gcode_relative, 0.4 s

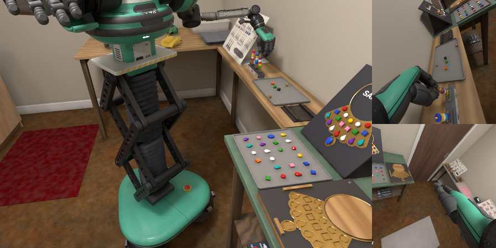R 342 -377 1263, 0 0 -100, 100 0 0, 30, tips 55 104 74, 27 143 97, 5 153 102, -18 145 97, -40 123 85. L 159 655 917, 1 0 -100, -98 18 -1, 0, tips 15 -40 123, 21 -53 125, 4 -52 124, -13 -49 122, -28 -52 110. Base. Camera 799 -507 1334, -62 57 -55, 70 72 -4

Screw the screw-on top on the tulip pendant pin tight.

T1 G91 G1 X0.0 Y0.0 Z0.0 A0.0 B0.0 C0.0 S29.4
T2 G91 G1 X0.7 Y-1.5 Z0.0 A0.1 B-0.2 C-16.4 S0.0
T2 M100 (thumb) -0.2 -1.1 -0.3
